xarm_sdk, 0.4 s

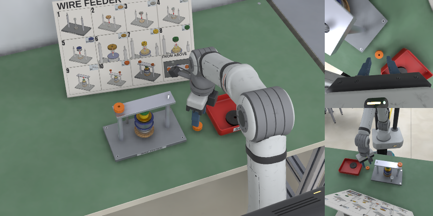R 526 -174 911, 0 0 -100, 51 -86 0, 44. Camera -191 506 2099, 52 -39 -76, -59 -81 2
arm.set_servo_cartesian([526.1, -174.4, 911.3, -180.0, 0.2, 30.7])
arm.set_gripper_position(341)

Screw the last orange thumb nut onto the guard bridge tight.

arm.set_servo_cartesian([526.1, -174.3, 870.8, -180.0, 0.2, 30.6])
